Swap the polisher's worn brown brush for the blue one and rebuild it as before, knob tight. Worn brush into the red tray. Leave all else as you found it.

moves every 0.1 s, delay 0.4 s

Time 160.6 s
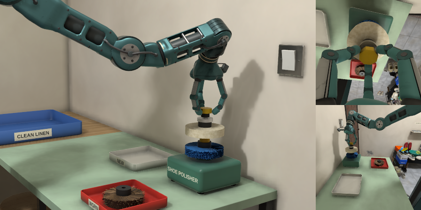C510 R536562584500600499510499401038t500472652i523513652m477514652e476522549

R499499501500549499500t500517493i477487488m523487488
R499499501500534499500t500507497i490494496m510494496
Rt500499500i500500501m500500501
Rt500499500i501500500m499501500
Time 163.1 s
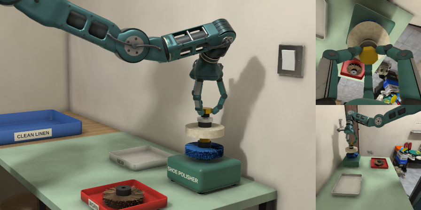C510 R535563584500600500540500409035t500474652i523513652m478513651e480515550

R500500500500550500500t500514494i481489491m518490491
R500500500500550500500t500516493i479488489m520489490
R499499500500549500500t500515494i481489491m518490491
R499499500500533500500t500506498i492495497m508495497
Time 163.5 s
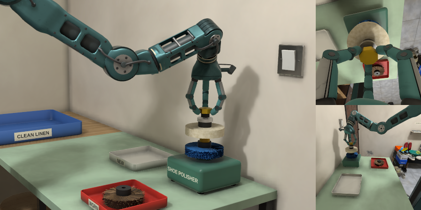C510 R535563584500600500474500404036t500474652i523513652m478513652e471528549

R499499500500514500500t500499500i501500500m499500500
R499499499500503500500t500499500m499501500
R500500499500499500500t500498500i501501500m498501500
R500500499500484500500t500498500i502501500m498501500
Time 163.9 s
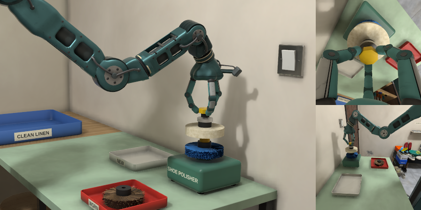C510 R536563584500600500422500438036t500474652i523513652m478513652e466533552

R500500500499465500500t500496500i504502500m496502500
R500500500500453500500t500496500m496502500
R500500500500450500500t500496500
R500500500501449500500
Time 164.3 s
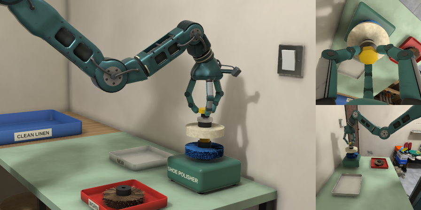C510 R535562584500600500425500434041t500471652i525515652m475514652e466533552

R501500500500449500500i501501500m499501500
R501500500500450500500
R500499500500453500500t500501500i499499500m501500500
R500499500501469501500t500504500i496498500m503498500
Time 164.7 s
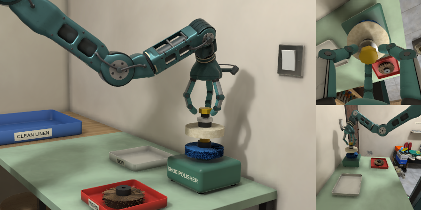C510 R535563584500600499485500401049t500467652i528516652m472516652e473527549

R500499500501487500500
R500500499500498500500t500504500i496498500m503498500
Rt500504500i496498500m503498500
R501500500500515500500t500504500m503498500
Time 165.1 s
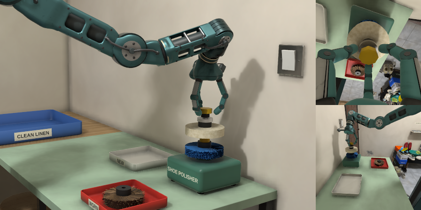C510 R535562584500600500546500411048t500468652i528516652m472516652e480514551

R500501500500533500500t500501500i498499500m501499500
R499501500500546500500t500509496i488493494m512493495
R499500500500550500500t500518492i478487488m522487488
R499500500500551500500t500523489i472484483m527484484
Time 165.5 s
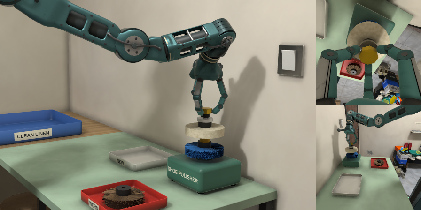C510 R536562584500600500541500409039t500472652i524514653m475514652e480515550

R499499500500551500500
R499499500500551500500
R499499500500549500500t500518492i477487488m522487488
R499499500500534500500t500508497i490494496m510494496
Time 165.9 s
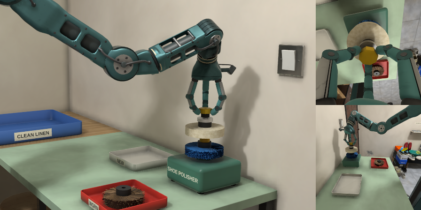C510 R536563584500600500474500403035t500474651i522513651m478513651e472528549

Rt500499500i501500500m500500501
Rt500499500m499501500
R500499500499499500500t500499500i501501500m499501500
R500500500499484500500t500499499i501501499m498501499
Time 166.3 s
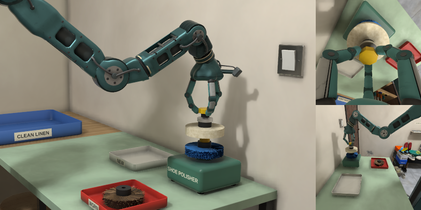C510 R535563584500600500421500438036t500474651i523513652m478513651e466534552

R500500500500465500500t500497500i503502500m497502500
R500500500500453500500t500497500
R500500500501449500500m498501500
R500500500501449500500t500498500i502501500m498501500
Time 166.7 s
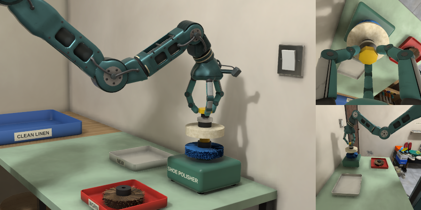C510 R535563584500600499425499434040t500471652i525514652m476514652e466533552

R501500499500449500500t500498501
R501499500500451500500i502501501m498501501
R501499500501453500500t500500501i500500501m500500501
R500499500501468500500t500505500i497498501m503498501
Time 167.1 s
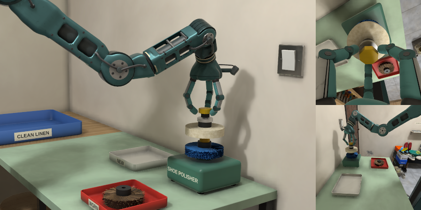C510 R535563584500600500485500401046t500468652i527516652m473516652e473527549

Ri496497500
Rt500506500i495497500m505497500
R500500500t500502499i497498499m503498499
Rt500510497i487493495m513493495
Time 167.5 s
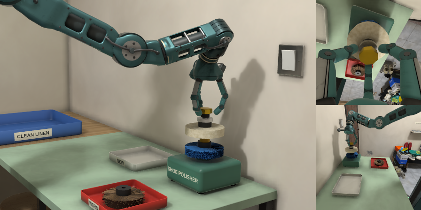C510 R535562584500600501546500411047t500468653i528516653m472516653e480514550

Rt500516493i479488490m520489490
R500500500500502500500t500514494i481489491m518490491
R500500500500515500500t500512495i483490492m516491492
R500500500499533500500m515491493
R500500500500545500500i484491492
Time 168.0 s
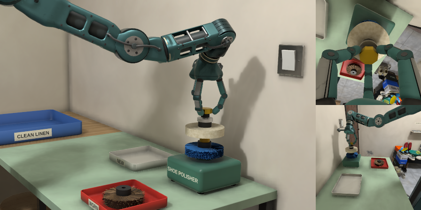C510 R535563584500600500547500412036t500474652i524514652m477513652e480513550

R500500500500549500500t500511496i484491493
R500500499500551500500
R500500499500551500500t500513495i482490491m517490492
R500500500500551500500t500515494i480489490m519489491
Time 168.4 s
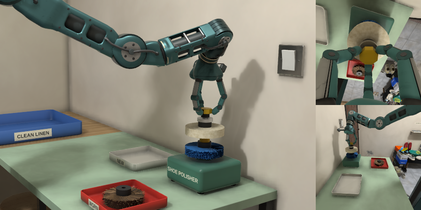C510 R535563584500600499519499402036t500475652i523513652m478513652e476522549

R499500500500549500500t500513495i482490492m517490492
R499500500500533500500t500505498i492496497m507496497
R499500500500514500500t500499500i501500500m499500500
Rt500499500m499501500
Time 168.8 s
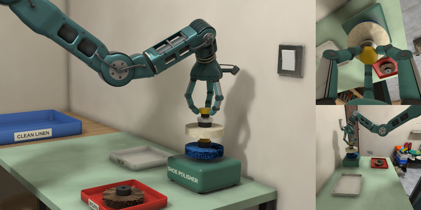C510 R536563584500600500449500414036t500474652i523513652m478513652e468532550

R499500499500499500500t500498500i501501500m499501500
R500500499500484500500t500498500i502501500m498501500
R500500499499465500500t500496500i504502500m496502500
R500500500500453500500t500495500m496502500
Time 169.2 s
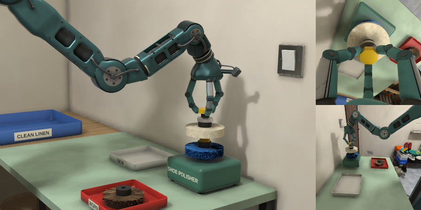C510 R536563584500600500420500440038t500473652i524514652m477514652e466534552

R500500500500449500500m497502500
R501500500500449500500m498501500
R501499500500449500500
R500499500501451501500
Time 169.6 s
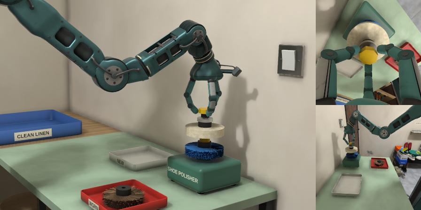C510 R535563584500600499443500418045t500469652i527516652m474515652e469531550

R500499500501454501500t500501500i499499500m501500500
R501500500500468500500t500504500i496498500m504498500
hold
Rt500504500i496498500m504498500
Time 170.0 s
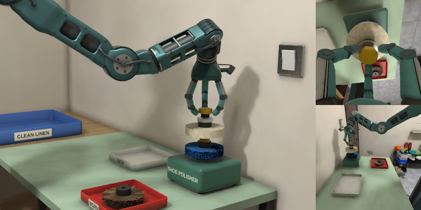C510 R535563584500600499513499401050t500466652i529517652m471517652e477520549

R500499500500501500500t500504500i496498500m504498500
R500499500500515500500t500504500
R500500500500533500500t500503499i494497498m505497498
R499501500500546500500t500511495i483490492m516491492
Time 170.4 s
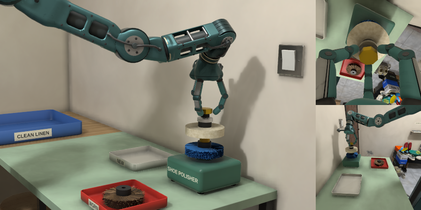C510 R535563584500600500548500412043t500470652i525515652m474515652e481513551

R499501500500550500500t500520491i474485485m526485485
R499500500500551500500t500520491i474485485m526485485
R499500500500551500500t500521491i473484484m527485485
R499500500500550500500m526485485
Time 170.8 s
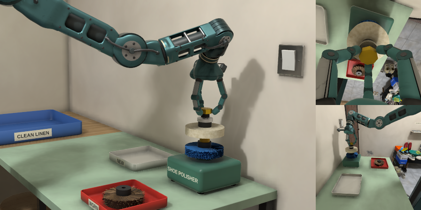C510 R536563584500600499519499402038t500473652i523513652m476514652e476522549

R499500500500548499500t500517492i477487487m522487488
R499499500500534499500t500507497i490494496m510494496
Rt500499500i500500501m500500501
Rt500499500i501501500m499501500
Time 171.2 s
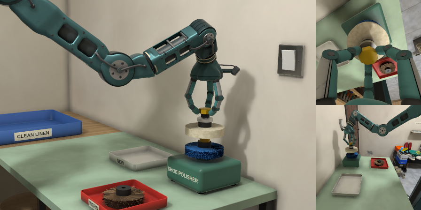C510 R536563584500600500449500414035t500474651i522513652m478513651e468532550

R500500500t500499500i501501500m499501500
R500501500500484501500t500498499i501501499m498501499
R500500500500465501500t500497500i503502500m497502500
R500500500500453500500t500496500
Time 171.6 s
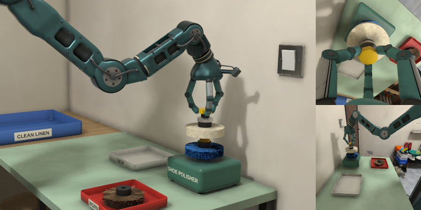C510 R535563584500600500420500440038t500472652i523514653m477514652e465534552

R500500500500449500500t500499500i502501500
R501500500501449500500t500499500i502501500m498501500
R501499500501449500500t500499501i502501500
R500499500501450500500t500498501i502501500
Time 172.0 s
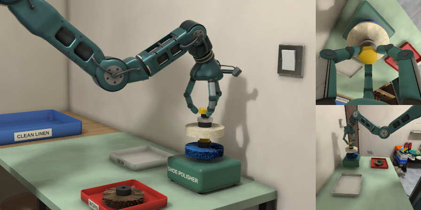C510 R535563584500600499443499418044t500470651i526515652m474515652e469531550

R500499500500453500500t500500501i499499500m500500501
R500500500500469500500t500504500i496498500m503498501
R501500500500487500500t500505500
Rt500505500i496498500m504497500
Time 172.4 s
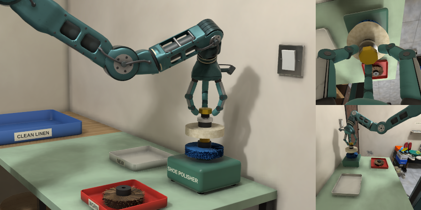C510 R535563584500600500513500401048t500468652i528516652m472516652e477520550

Rt500501500i499499500m502499499
Rt500509497i488493495m513493495
Rt500518493i478487489m522487489
R500500500500501500500t500520491i475485486m525485486
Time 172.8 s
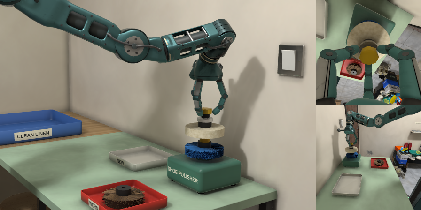C510 R535563584500600500548500412042t500471652i525515652m474515653e481513551

R500499500500515500500i476486487m524486487
R500499500500534500500t500517492i478487488m522487488
R500499500500546500500t500516493i478488489
R499499500500549499500
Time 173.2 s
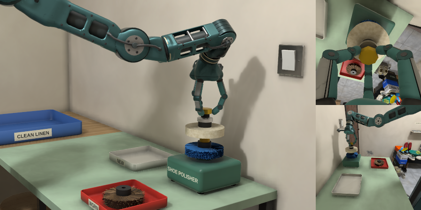C510 R535563584500600500547500412035t500474652i523513652m478513652e481513551

R499499500500550499500t500518492i477487487m524486487
R499499500500551500500
R499499500500551500500t500517492i477487488m523487488
R499499500500548500500t500515494i480489490m520489490
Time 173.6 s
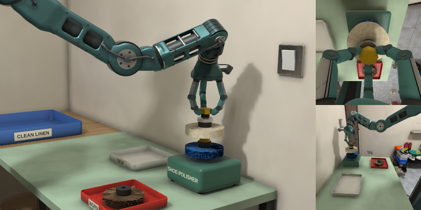C510 R536563584500600499492499400035t500474652i523513652m478513652e474525549

R499499500500533499500t500506498i492495497m509495497
Rt500499500i501500500m500500501
R499499500500503500500m499500500
R500500500500499501500t500499500i501501500m499501500
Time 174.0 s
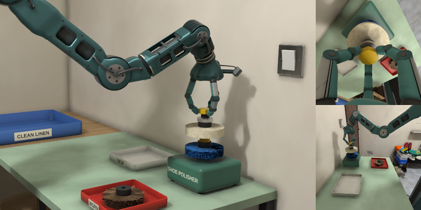C510 R536563584500600500428500430035t500474652i523513652m478513652e467533551

R500500500500484501500t500499499i501501499m498501499
R499500500500465500500t500496500i503502500m496502500
R500500500500453500500t500495500i504502500m496503500
R500500499500450500500
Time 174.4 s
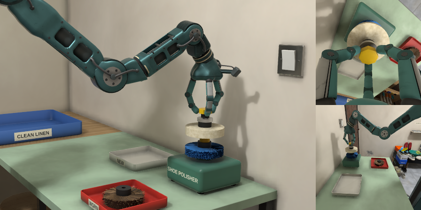C510 R536563584500600500420500440040t500472652i525514652m476514652e466533552

R501500499500449500500
R501500500501449500500m499501500
R501500501501450500500
R500500500500453500500t500501500i499500500m501499500
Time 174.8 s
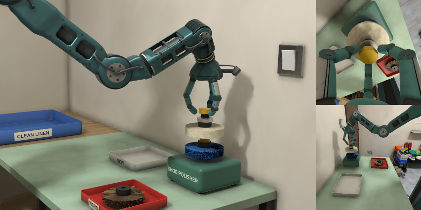C510 R535563584500600499467499406048t500467652i528516652m472516652e471529550

R500499500500469500500t500504500i497498500m504498500
R500499500500487500500
Rt500504500i497498500m504498500
R500500500500501500500t500504500i497498500m504498500
